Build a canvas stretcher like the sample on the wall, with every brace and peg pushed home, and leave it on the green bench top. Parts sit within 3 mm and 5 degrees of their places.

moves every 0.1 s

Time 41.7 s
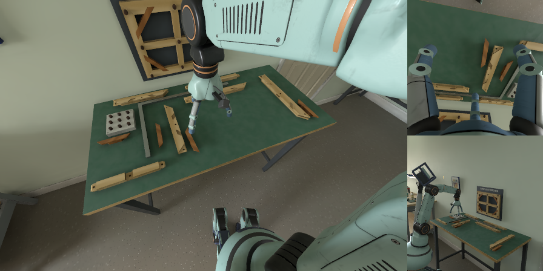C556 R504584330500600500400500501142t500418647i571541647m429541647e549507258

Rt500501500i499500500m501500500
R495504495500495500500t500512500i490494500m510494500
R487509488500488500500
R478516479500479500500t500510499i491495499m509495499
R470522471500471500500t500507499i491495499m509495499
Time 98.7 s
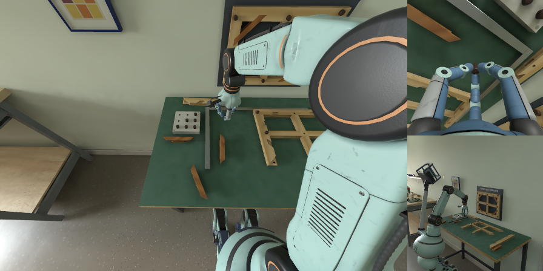C556 R531616355499600501500499600011t500487646i511507646m488507646e549517279

R562500492
R561500493
R561500493499500499500
R562500492
R563500492
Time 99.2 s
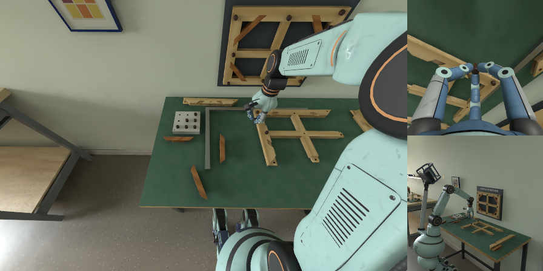C556 R564616351499600500500500600011t500487646i511507646m488507646e558514274

R561500492
R562500493
R563500493
R562500492
R561501492
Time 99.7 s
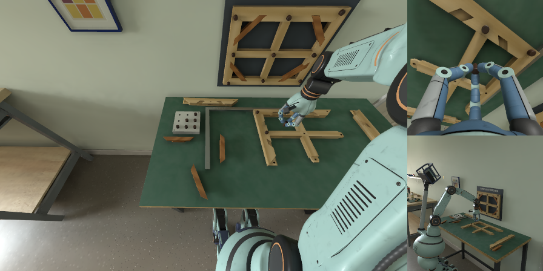C556 R598616347499600500500500600011t500487646i511507646m488507646e568516276

R559507492
R554513493
R540516496
R525515497
R511509499
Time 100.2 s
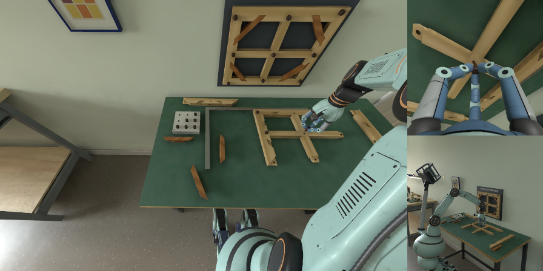C556 R622622344499600500500500600011t500487646i511507646m488507646e579521280

R503503500
hold
R500500500
R500501500
R499505500
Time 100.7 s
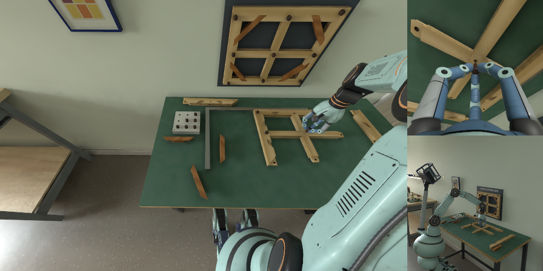C556 R623623344500600500500500600011t500487646i511507646m488507646e579522281

R497510499
R498512499
R499511500
R500510500
R499509500t500509496i489493494m511493494
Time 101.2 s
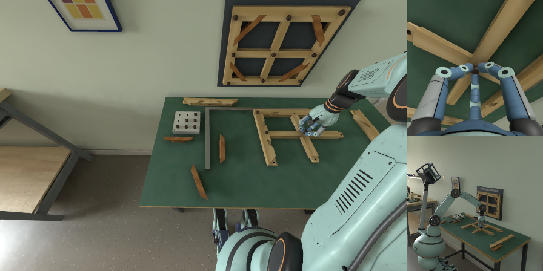C556 R622628344500600500500500600011t500487646i511507646m488507646e580523282

Rt500503498i496498498m504498498
Rt500499500i501501500m499501500
R500499500t500497500i503502500m497502500
R500496500t500495500i504502500m496502500
R500486500t500490500i508504500m492504500
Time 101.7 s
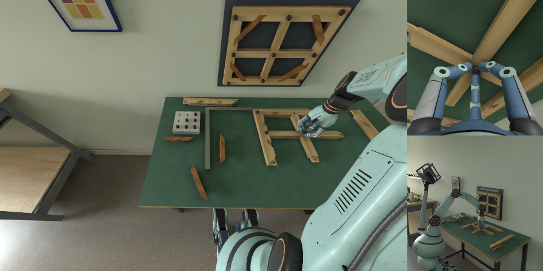C556 R622629344500600500500500600017t500484646i514509646m486509646e580523282

R499476500t500496500i503501500m497501500
R490474502
R478478506
R460486510
R446493513
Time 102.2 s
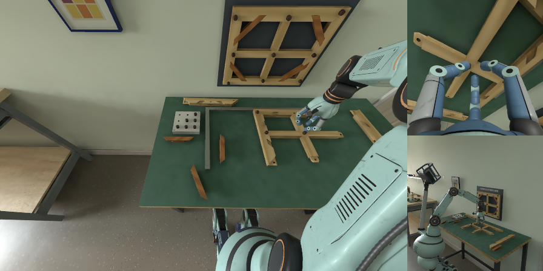C556 R612618346500600500500500600024t500480646i517510646m482510646e573519278

R439498514
R437500515
R437500515
R437500514
R437500514
